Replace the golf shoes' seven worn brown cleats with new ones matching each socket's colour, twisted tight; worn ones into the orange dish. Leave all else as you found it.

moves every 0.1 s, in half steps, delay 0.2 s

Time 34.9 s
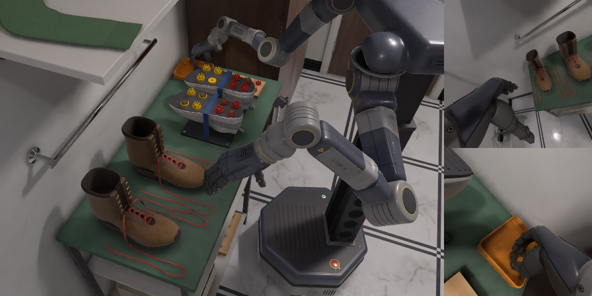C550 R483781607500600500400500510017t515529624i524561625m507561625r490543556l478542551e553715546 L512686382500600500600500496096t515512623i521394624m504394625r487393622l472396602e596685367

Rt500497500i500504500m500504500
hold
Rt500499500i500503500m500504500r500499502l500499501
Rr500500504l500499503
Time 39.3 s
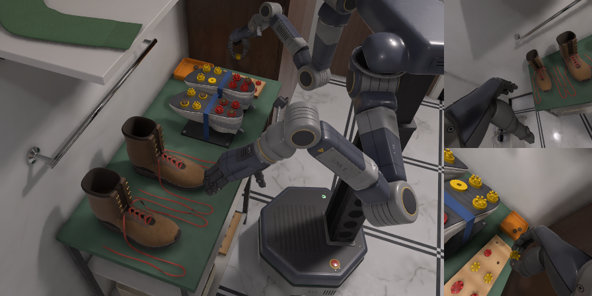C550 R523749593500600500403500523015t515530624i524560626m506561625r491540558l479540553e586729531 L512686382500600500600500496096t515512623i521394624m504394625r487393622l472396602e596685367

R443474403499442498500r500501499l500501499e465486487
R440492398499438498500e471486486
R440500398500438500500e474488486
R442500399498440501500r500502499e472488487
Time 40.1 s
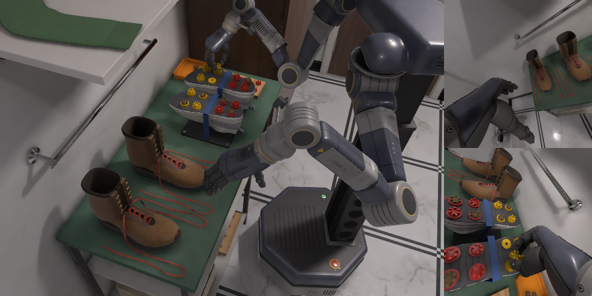C550 R500737555500600501415501448015t515530624i524560626m506561625r490543556l478541551e568723526 L512686382500600500600500496096t515512623i521394624m504394625r487393622l472396602e596685367

R501524497
hold
R502498503500500500500
hold
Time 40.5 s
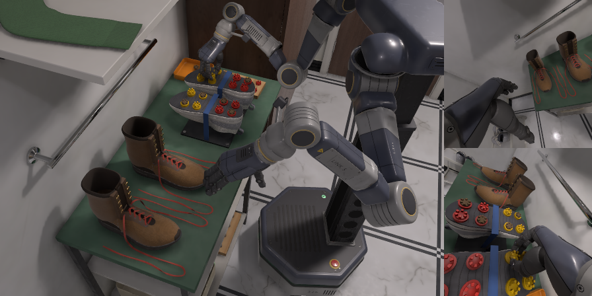C550 R497742548500600500423500437015t515530624i524560626m506561625r490543556l478541551e568723526 L512686382500600500600500496096t515512623i521394624m504394625r487393622l472396602e596685367

hold
hold
hold
hold
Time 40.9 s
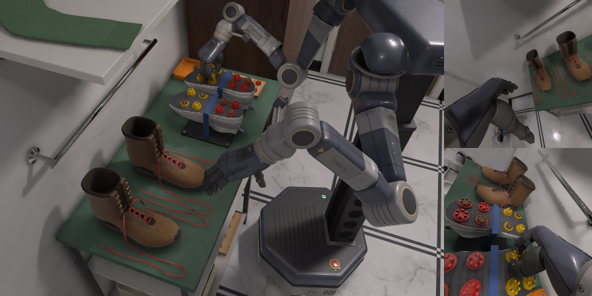C550 R497742548501600500423501436015t515530624i524560626m506561625r490543556l478541551e568723526 L512686382500600500600500496096t515512623i521394624m504394625r487393622l472396602e596685367

R502500503
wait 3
R502504503
R502510503
R502512503500502500500i497490496m500492497
R503510501500504500500
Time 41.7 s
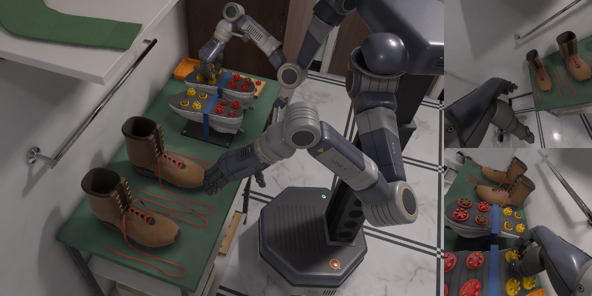C550 R497742548500600500423500436015t515530624i524560626m506561625r490543556l478541551e568723526 L512686382500600500600500496096t515512623i521394624m504394625r487393622l472396602e596685367

R503508501500508500500
R503506501500510500500
hold
hold
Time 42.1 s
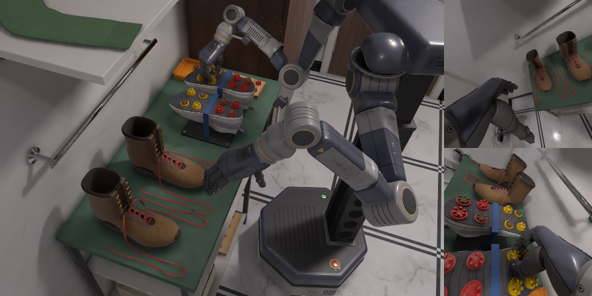C550 R496744548500600500421500439015t515530624i523560626m506561625r490543556l478541551e570724526 L512686382500600500600500496096t515512623i521394624m504394625r487393622l472396602e596685367

hold
hold
R502500503501528502500t501521493i498488496m500490496
R502500503500558500500t502529489i498484494m500486494
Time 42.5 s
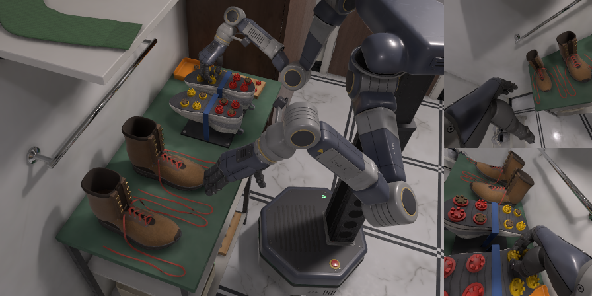C550 R497745548501600500419501441016t515530624i523560626m506561626r490543556l478541551e571724526 L512686382500600500600500496096t515512623i521394624m504394625r487393622l472396602e596685367

R502500503500578500500t502531487i498483493m499486493
R502502503500590500500e564514488
R502502503500596500500
R502500503500598500500
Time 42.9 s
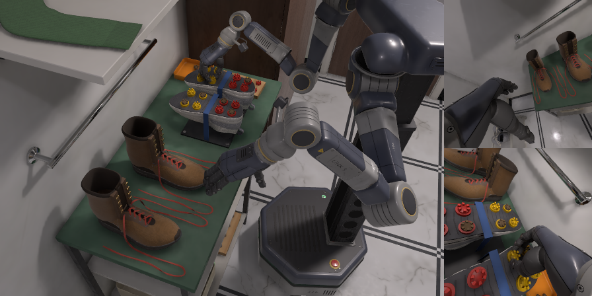C550 R496745548501600500403501474015t514530624i524559625m507561626r490543556l478541551e580727525 L512686382500600500600500496096t515512623i521394624m504394625r487393622l472396602e596685367

R502500503500598500500
R502500503500596500500e487482448
R502500503500596500500t505530488m500485493
R505500504500598500500
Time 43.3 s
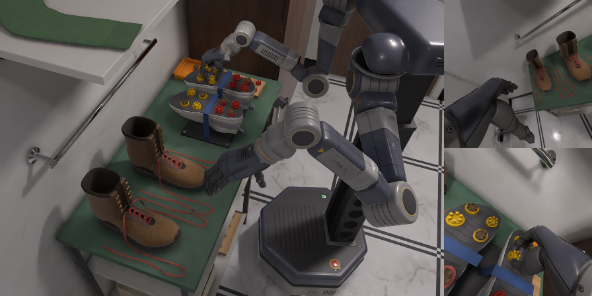C550 R496745548500600500410500544014t514531624i525559625m506561625r490543556l478541551e588728521 L512686382500600500600500496096t515512623i521394624m504394625r487393622l472396602e595685367

R504500502502598499500
R504500502502598499500
R504500502500596500500
R504500502500596500500
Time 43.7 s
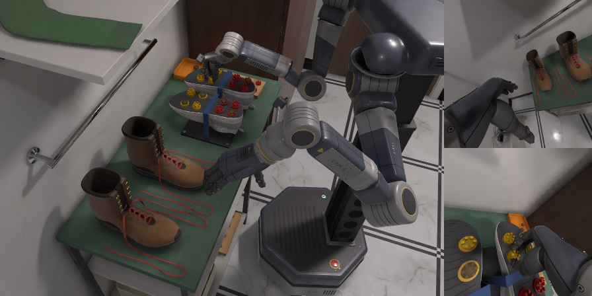C550 R496745548500600500462500593014t514531624i525559625m507561625r490543556l478541551e579720507 L512686382500600500600500496096t515512623i521394624m504394625r487393622l472396602e595685367

R505498504499598498500t508530488
R505498504499592498500e414434497
R507498503500558500500t513530488m498482492
R507498500498522501500
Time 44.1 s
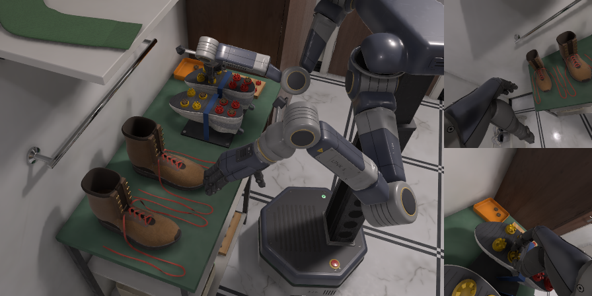C550 R496746548500600500533500595014t509532623i525557625m508563626r490543556l478541551e562708501 L512686382500600500600500496096t515512623i521394624m504394625r487393622l472396602e596685367

R509498499497506499500t518530488m497480491
hold
Rt519530487
R508498502t515523492i496490496m499485494
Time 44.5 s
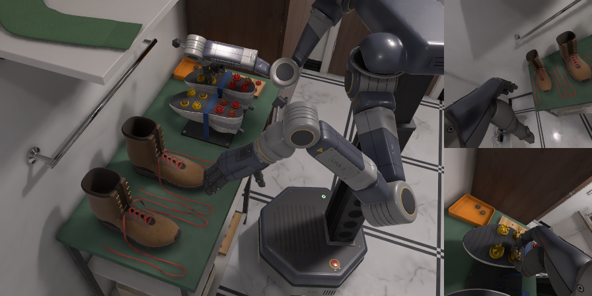C550 R496746549500600501555499583012t507532623i525555624m508563626r490543556l478541551e556703501 L512686382500600500600500496096t515512623i521394624m504394625r487393622l472396602e596685367

Rt505508498i498497499m501495498
Rt499499500i500501500m501501500
Rt499498500i500502500m501502500
Rt499497500i500502500m500503500
Rt500497499i500503499m500504499
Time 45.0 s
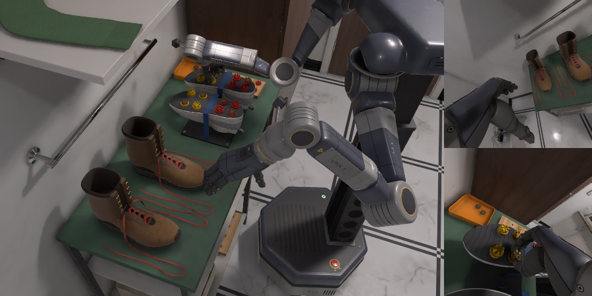C550 R496745548500600501555499583013t508532623i526557625m506564626r490543556l478541551e556703501 L512686382500600500600500496096t515512623i521394624m504394625r487393622l472396602e596685367

Rt504495500i500507499m500503499r500498504l500500503
Rt506497501i499508500m500501500r500499504l500499503
R501496502t506497501i498508501m500501500r500498507l501498506
R503480501i498504501
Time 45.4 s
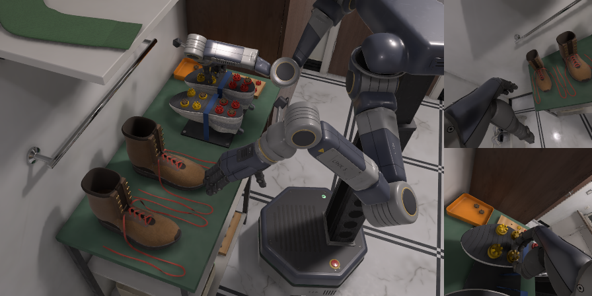C550 R497745548500600500556500583023t508527623i526562624m507568625r490542557l478541552e556703501 L512686382500600500600500496096t515512623i521394624m504394625r487393622l472396602e596685367

R501464497t502499500r500500503l500500503e493478486
R490466471r500500502l500500502e487456470
R477476441500502500500t501500500r500500502l500500502e484444465
R472488425500504500500e483450475
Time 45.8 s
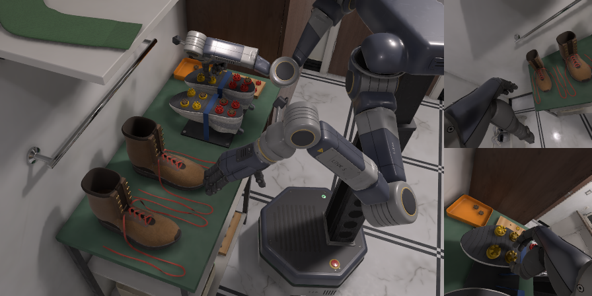C550 R497743548501600500556500583029t514525624i524570625m507569625r490541563l479539557e555701500 L512686382500600500600500496096t515512623i521394624m504394625r487393622l472396602e596685367

R471494423r500500502e484462487
R477498436e485472496
R485498455498502501500
R493498478
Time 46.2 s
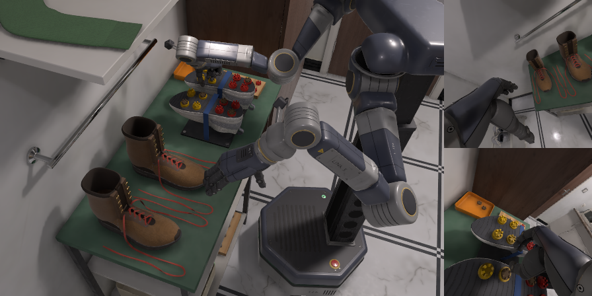C550 R491738533500600500557500582030t515525624i524570625m507569625r490541565l478539559e552691494 L512686382500600500600500496096t515512623i521394624m504394625r487393622l472396602e596685367

hold
R504500502500500500500
hold
R504502502
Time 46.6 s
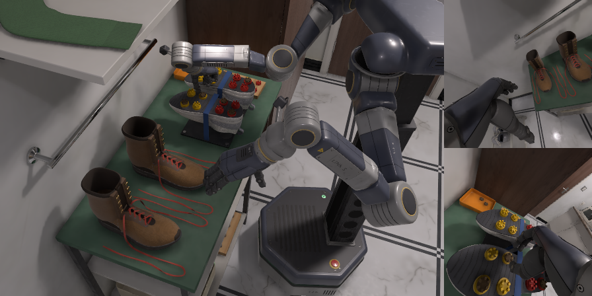C550 R488738526500600500558500581030t515525624i524570625m507569625r490541566l478539559e550688494 L512686382500600500600500496096t515512623i521394624m504394625r487393622l472396602e596685367

R502516503
R504532502
R504534502
R503528501t500503500i500496500m500496500
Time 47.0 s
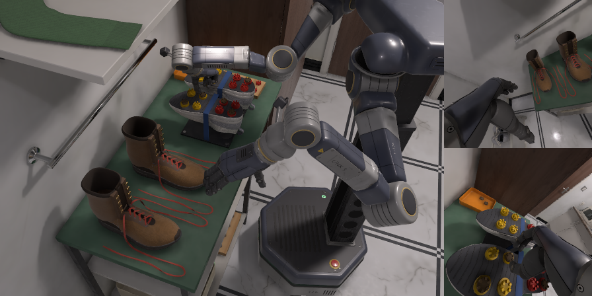C550 R488741526500600500558500581030t515525624i524570625m507569625r490541566l478539559e550689495 L512686382500600500600500496096t515512623i521394624m504394625r487393622l472396602e596685367

R503516501t500504500i500495500m500495500
Ri500495500m500495500
Rt500503500i500495500m500495500
Rt500503500i500495500m500495500
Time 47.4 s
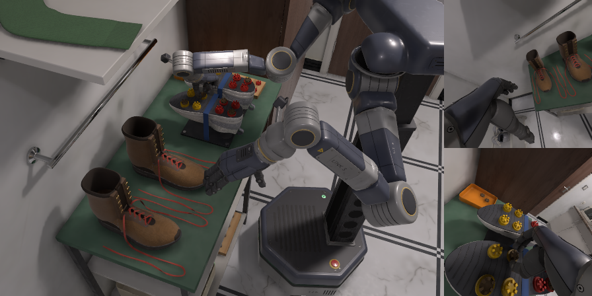C550 R488746526500600500558500581023t515527624i524566625m507565625r490541566l478539559e550691496 L512686382500600500600500496096t515512623i521394624m504394625r487393622l472396602e596685367

R502498503t500503500i500494500m500499500
Rt500504499i499497499m499497498
Rt502515495i498493497m499492496r500500497l500500498
Rt502520493i498491496m499490495l501500497
Rt502516495i499492497m500493497r500500497
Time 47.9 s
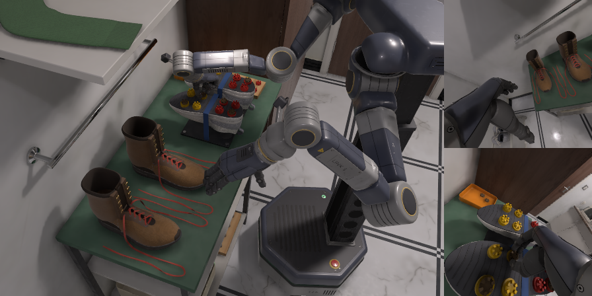C550 R489746526500600500558500581018t515528624i524561626m507562626r490541566l478539559e550691496 L512686382500600500600500496096t515512623i521394624m504394625r487393622l472396602e596685367

R504498502500496500500t502518494i498491497m500492497r500500497l501501498
R502498503500480500500l500500498
R502498503500462500500t502519494i498490497r500500497l500500498
R502498503498448501500r500500497l500500498e548528478
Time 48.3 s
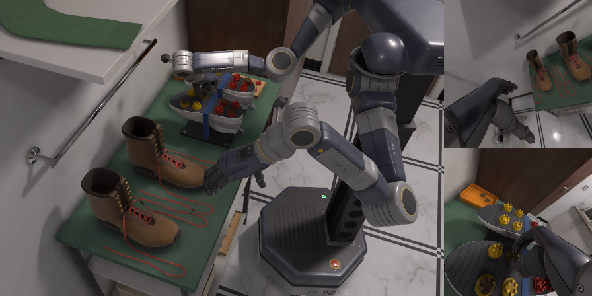C550 R488746526500600500557500582016t515530624i524561625m506561624r490541563l479540556e551691496 L512686382500600500600500496096t515512623i521394624m504394625r487393622l472396602e596685367

R501498502498438501500t500522492i499488496m499491496l500501498
R499498503501428502500t498525491i498486495m500491496r500501497l500501498
R499498503501420502500t497525490i498485494m500490495l500501498
R501500502500416500500l500501498e570548501
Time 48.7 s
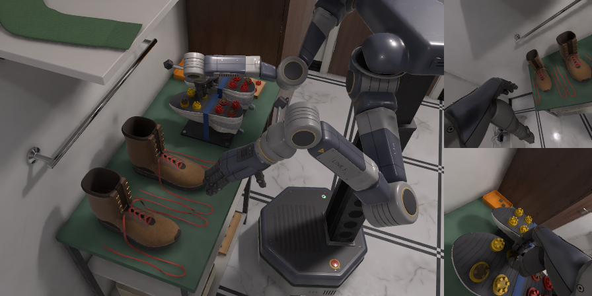C550 R489746526501600499530501595015t519530624i523562626m506560624r490541560l479540554e560697492 L512686382500600500600500496096t515512623i521394624m504394625r487393622l472396602e596685367

R501500502500422500500i498487495r499501498
R503498501500452500500
R504498502500482500500
hold
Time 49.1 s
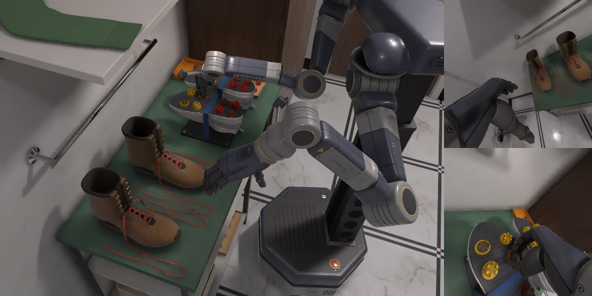C550 R488746526500600500466500594015t514531624i524561625m506561625r490542557l478542551e575708492 L512686382500600500600500496096t515512623i521394624m504394625r487393622l472396602e596684367

hold
hold
hold
R504500502
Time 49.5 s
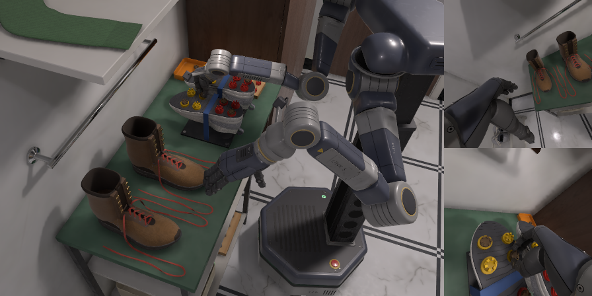C550 R488746526500600500458500591015t514531624i524561625m507561625r490542556l478542551e577709493 L512686382500600500600500496096t515512623i521394624m504394625r487393622l472396602e596685367

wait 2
R504504502500464500500t503519493i498490497m499491496r500501500
R504508502500426500500t502515495i498492497m499493497
R504508502500412500500t502512496i499494498m500494498e542542534
R504508502499410498500t500510498m500496499
R503506501499410498500t499508498i499494499
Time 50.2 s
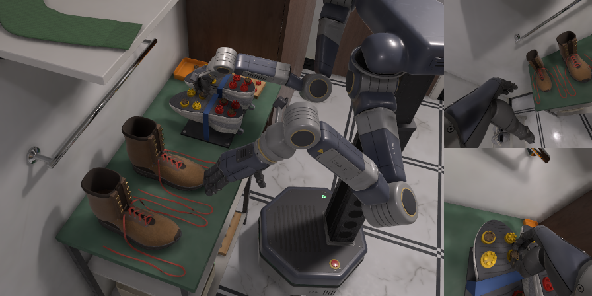C550 R488746526500600500436500577015t515531623i524562625m506561624r490543556l478542551e582713496 L512686382500600500600500496096t515512623i521394624m504394625r487393622l472396602e596685367

R503506501499410498500t499506499i499495499m500496499
R503506501500408500500m500497499
R503504501498408501500t499505499
R504504499497410499500m500498500e455500530
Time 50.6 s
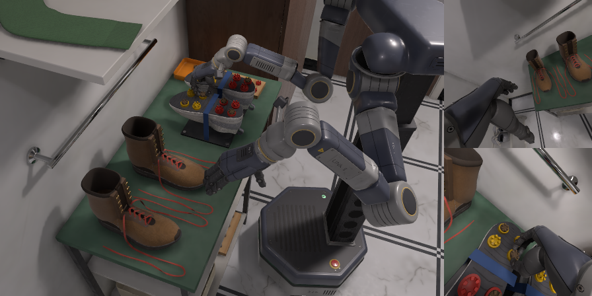C550 R488746526500600501402500521016t515531624i524562625m506561625r490543556l478542551e585721505 L512686382500600500600500496096t515512623i521394624m504394625r487393622l472396602e595685367

R504504502499416498500i499496499
R504502502500446500500
R504502502498478501500
Rt501505499
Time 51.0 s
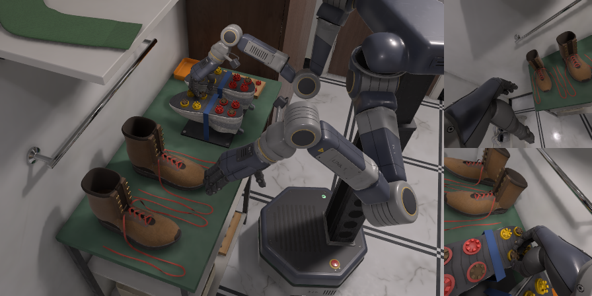C550 R488746526500600501409501457017t514530624i524562625m506562625r490543556l478542551e576721512 L512686382500600500600500496096t515512623i521394624m504394625r487393622l472396602e596685367

Rr500500501l500500501
R504502502t501507499m500496499
R503490501t501509498i499495498m500495498
R503476505i499494498r500500499l501500499
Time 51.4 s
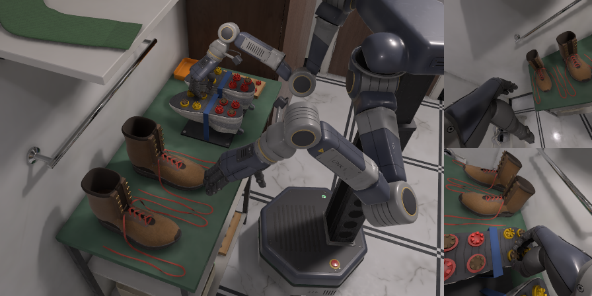C550 R488745526499600500414500449017t514530624i524562625m506562625r490543556l478542551e574721513 L512686382500600500600500496096t515512623i521394624m504394625r487393622l472396602e596685367

R502460521500504500500t502509497
R499452542500506500500
R494468574500510500500e451480506
R492490604500514500500e450482519
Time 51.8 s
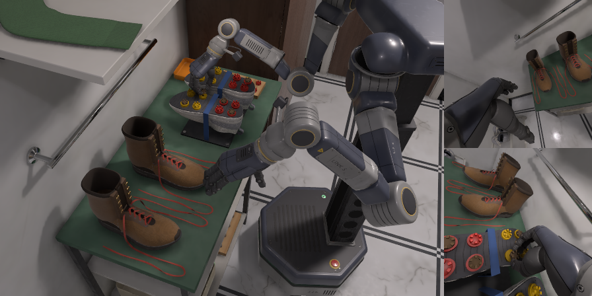C550 R489741528500600500413500450016t514530624i524562625m506562625r490543556l478542551e572720513 L512686382500600500600500496096t515512623i521394624m504394625r487393622l472396602e596685367

R492500618499518498500e449484532
R492500621500518500500e447482540
R492498618500516500500e448480544
R494498617500516500500e451478549
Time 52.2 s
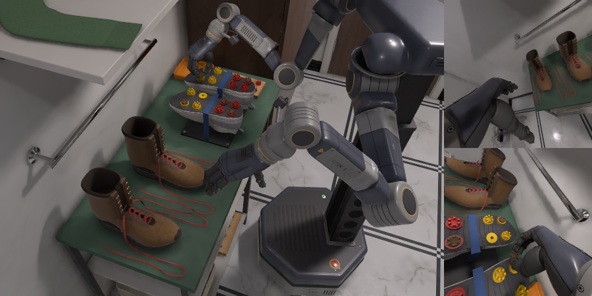C550 R487737544500600500410500457016t514530624i524562625m506562625r490543556l479542551e561716517 L512686382500600500600500496096t515512623i521394624m504394625r487393622l472396602e596685367

R494498617501518502500e453476555
R492502618501518502500e457474558
R493510615501516502500
R493526608501516502500
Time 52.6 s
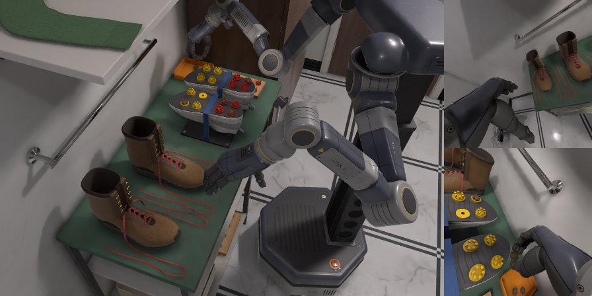C550 R484737573500600500404500471016t514530624i524562625m506562625r490543556l479542551e550711527 L512686382500600500600500496096t515512623i521394624m504394625r487393622l472396602e596685367

R494558585500512500500
R498588559502508499500
R500606529e516518516
R500610507501502502500e519520507
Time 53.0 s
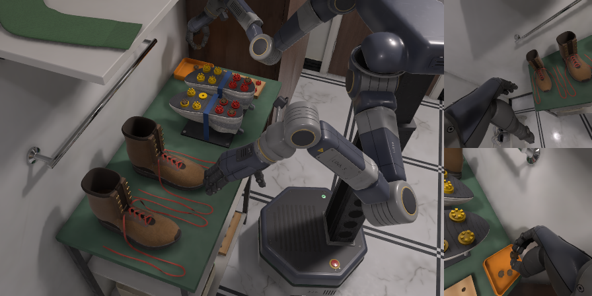C550 R482743596500600499402500482016t514530624i524562625m506561625r490543556l479542551e544708541 L512686382500600500600500496096t515512623i521394624m504394625r487393622l472396602e596685367

R501594497e518516505
R503570498
R503536498
hold
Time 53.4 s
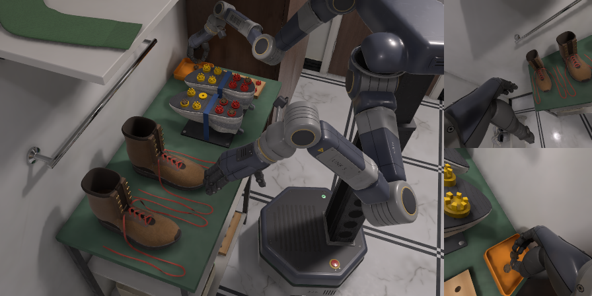C550 R482764600501600500401501483016t514530624i524562625m506561625r490543556l479542551e548711544 L512686382500600500600500496096t515512623i521394624m504394625r487393622l472396602e596685367

R502500499
hold
R503502501
R500522500
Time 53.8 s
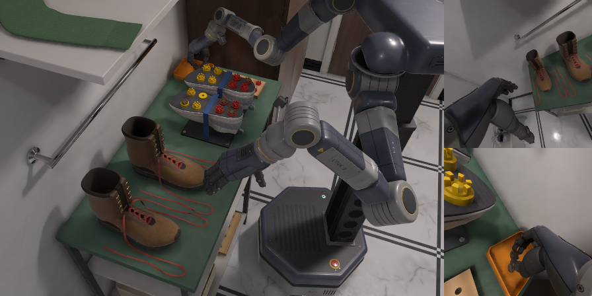C550 R482770600500600500401500484016t514530624i524562625m506561625r490543556l479542551e549712544 L512686382500600500600500496096t515512623i521394624m504394625r487393622l472396602e596685367

R500544500
R500554500
R501548502t501507498i499496499m500496498
R503530501t500502500i500499500m500499500
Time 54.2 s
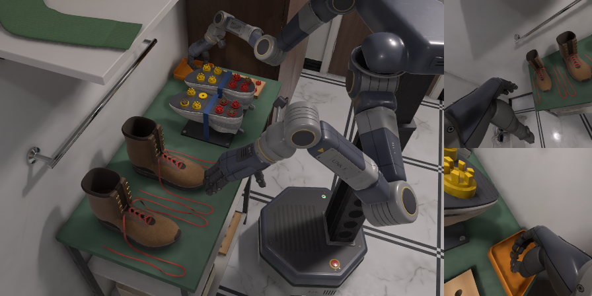C550 R481774599500600500401500484016t514530624i524562625m506561625r490543556l479542551e550713545 L512686382500600500600500496096t515512623i521394624m504394625r487393622l472396602e596685367

Rt500499500i500501500m500501500
Rt500498500i500502500m500502500
Rt500497500i500503500m500503500
hold
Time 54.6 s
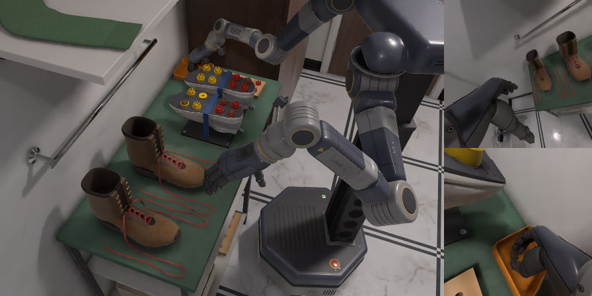C550 R481782599500600500401500484018t514529624i524562625m506562625r490543556l479542551e550713547 L512686382500600500600500496096t515512623i521394624m504394625r487393622l472396602e596685367

Rt500499500i500503500m500503500r500499501l500499501
Rm500503500r500497503
R501494502t501498500i500504500m500504500r500498506l500499504
R501472502l500499503
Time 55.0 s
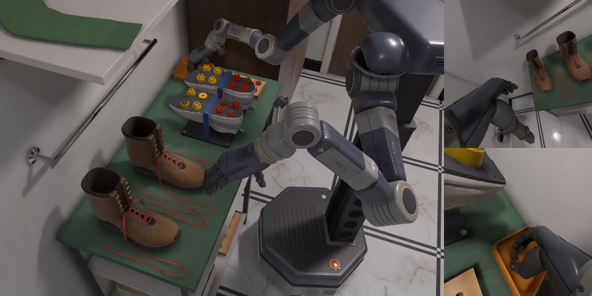C550 R481782599500600500401500484024t514527624i524566625m506565625r490542556l478541551e550713547 L512686382500600500600500496096t515512623i521394624m504394625r487393622l472396602e596685367

R506450498500498500500r500500503l501499506
R533446485500490500500r500500502e509510470
R567458470500484500500r500500502l501499504e527524461
R589478460500478500500r500500502l500500502e547534462
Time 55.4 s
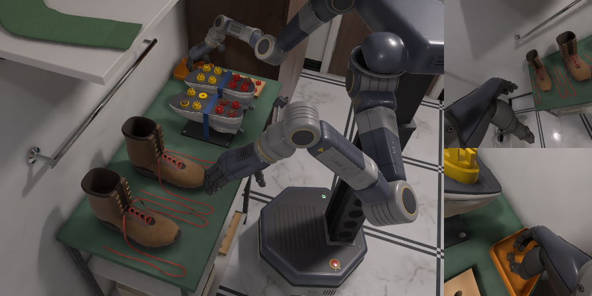C550 R482777599500600500401500483029t515525624i524569625m506569625r490540562l478540555e550713546 L512686382500600500600500496096t515512623i521394624m504394625r487393622l472396602e596685367

R601494457500474500500r500500502e560540467
R606502454497472499500r500500502e569540473
R606504454497470499500e577538478
R606506454499470498500e586536481
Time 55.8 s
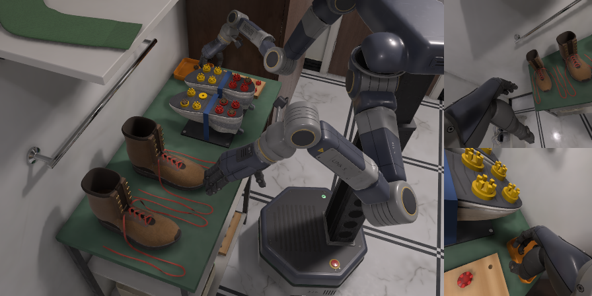C550 R499771591500600501405500468029t515525624i524569625m506569625r490540564l479539559e560720537 L512686382500600500600500496096t515512623i521394624m504394625r487393622l472396602e596685367

R604506455499472498500e594532486
R588502463497478499500
R566502473497484499500
R536504486499490498500
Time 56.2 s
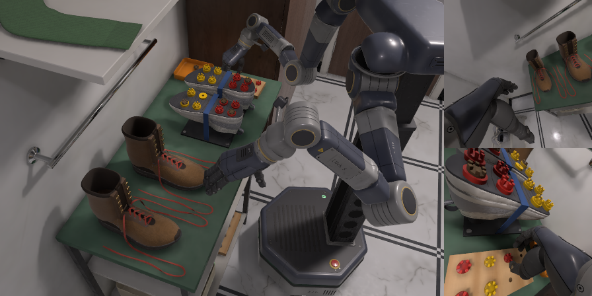C550 R521771581500600501414500449029t515525624i524569625m506569625r490540566l479539559e579728533 L512686382500600500600500496096t515512623i521394624m504394625r487393622l472396602e596685367

hold
hold
R501500502
hold
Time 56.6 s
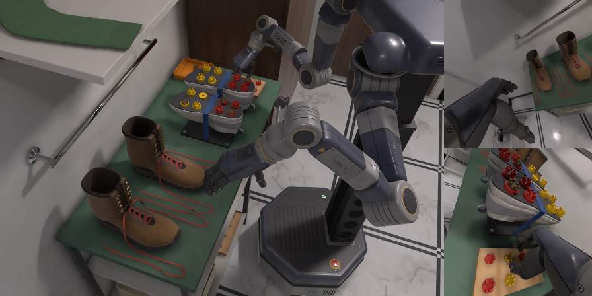C550 R530772578500600501418501442029t515525624i524569625m506569625r490540566l479539559e590730534 L512686382500600500600500496096t515512623i521394624m504394625r487393622l472396602e596685367

hold
R503518501
R503534501
R503538501
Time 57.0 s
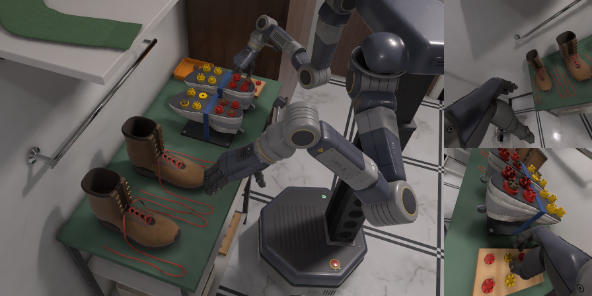C550 R529772578501600500418501442029t515525624i524569625m506569625r490540566l479539559e589730534 L512686382500600500600500496096t515512623i521394624m504394625r487393622l472396602e596685367

R503530501t500503500i500496500m500496500
R503516501i500495500m500495500
Rt500503500i500495500m500495500
R501500502t500503501i500495500m500495500
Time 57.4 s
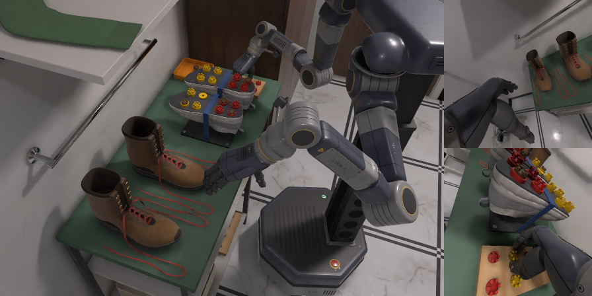C550 R530779577501600500418501442028t515525624i524569625m506568625r490540566l479539559e592731534 L512686382500600500600500496096t515512623i521394624m504394625r487393622l472396602e596685367

Ri500495500m500495500
Rt500501500i500495500m500498500
Rt500499500i500494500m500501500
Rt500507498i499498499m500497499
